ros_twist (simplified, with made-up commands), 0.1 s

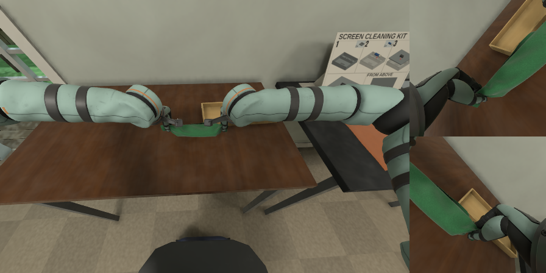R 537 -84 82, 0 0 -100, 100 -1 0, 0, tips 13 29 106, 17 42 105, 4 40 106. L 539 116 82, 0 0 -100, -100 1 0, 0, tips 13 -31 105, 18 -44 106, 3 -43 106. Base. Head -2 38. Camera 209 -3 455, 61 -2 -79, -3 -100 1

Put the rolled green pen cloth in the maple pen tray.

right_twist: {linear: {x: 0.000, y: 0.000, z: 0.000}, angular: {x: 0.00, y: 0.00, z: 0.00}}
right_gripper: {position: 0.000}
right_thumb: {thumb_x: 0.000, thumb_y: 0.000, thumb_z: 0.000}
right_index: {index_x: 0.000, index_y: 0.000, index_z: 0.000}
right_middle: {middle_x: 0.000, middle_y: 0.000, middle_z: 0.000}
left_twist: {linear: {x: 0.000, y: 0.000, z: 0.000}, angular: {x: 0.00, y: 0.00, z: 0.00}}
left_gripper: {position: 0.000}
left_thumb: {thumb_x: 0.000, thumb_y: 0.000, thumb_z: 0.000}
left_index: {index_x: 0.000, index_y: 0.000, index_z: 0.000}
left_middle: {middle_x: 0.000, middle_y: 0.000, middle_z: 0.000}
cmd_vel: {linear: {x: 0.007, y: -0.023}, angular: {z: 0.00}}
head: {pan: 0.00, tilt: 0.00}
